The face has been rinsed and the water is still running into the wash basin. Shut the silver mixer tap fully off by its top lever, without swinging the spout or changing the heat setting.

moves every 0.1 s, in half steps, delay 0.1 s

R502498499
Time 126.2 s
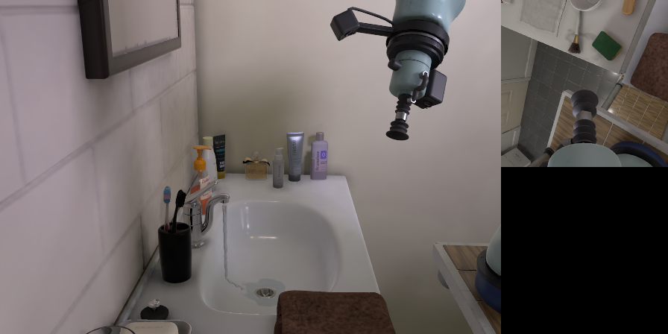C518 R540537390473580446455539580040e632457390

R496504516502502501500
R486514544506504505500
R475524570506506507500
R469530586509508508500
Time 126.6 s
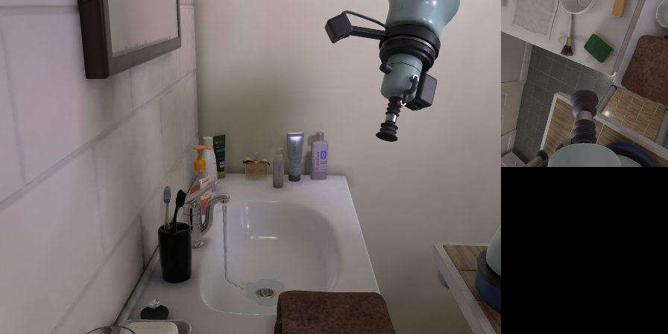C518 R537539396470580449456536582040e629455391

R468532595511510509500
R468532595511510509500
R466532596511510509500
R466532596511510509500
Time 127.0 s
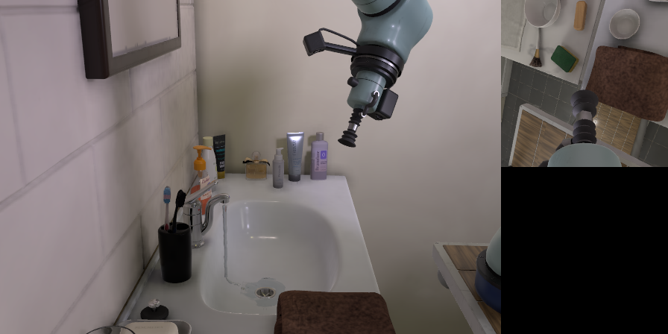C518 R529547420460582458460526588040e610450402

R468532595511510509500
R466532596511510509500
R466532596511510509500
R468532595511510509500
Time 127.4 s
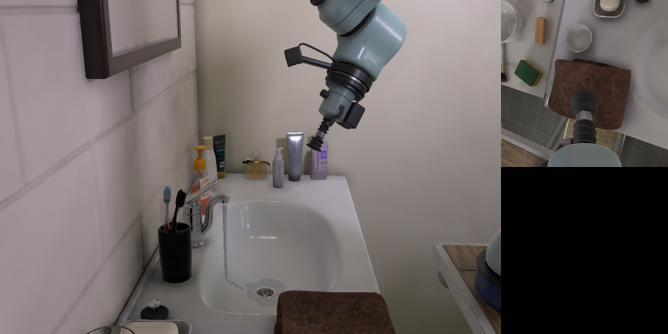C518 R522554439453582467465517592040e598449411

R468532595511510509500
R466532596511510509500
R466532596511510509500
R468532595511510509500
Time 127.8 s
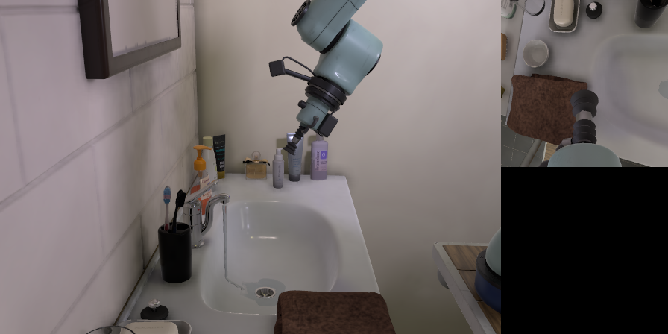C518 R513563464444580478472506596040e580453429

R468532595511510509500
R466532596511510509500
R467530593511510509500e465534573
R468530595511510509500
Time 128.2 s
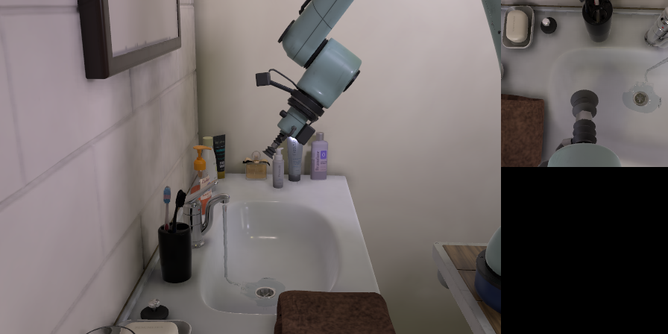C518 R506570483439578488478498598040e572458440

R468530595510510512500
R465532594510510512500
R470530588511510509500
R475524576511508507500
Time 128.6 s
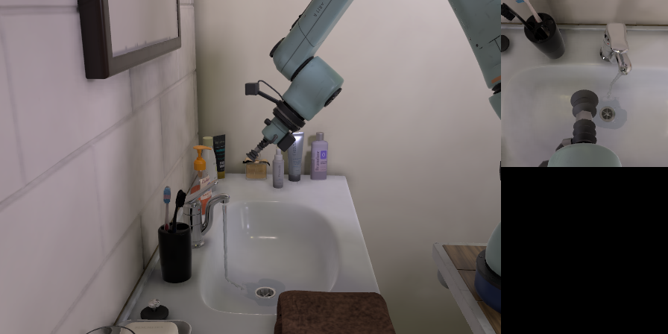C518 R498578505433574498486489598040e565467457

R478518561508506506500
R484514546506506505500
R491506528503504503500
R497500509
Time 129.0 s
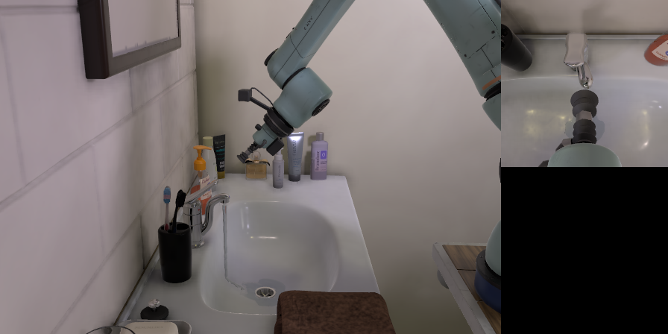C518 R493582518430571505490484598040e561475466

hold
hold
hold
hold
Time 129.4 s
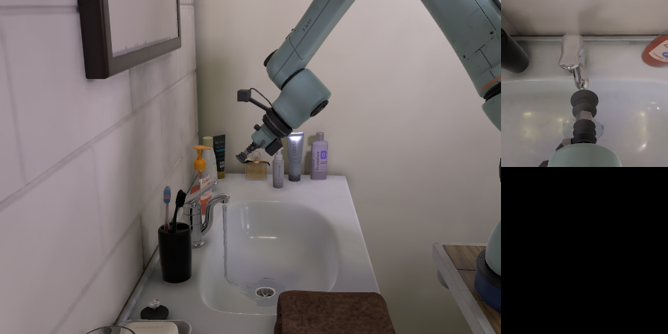C518 R493582519430571505491484598040e561476467

R503496497
R505494494
hold
hold
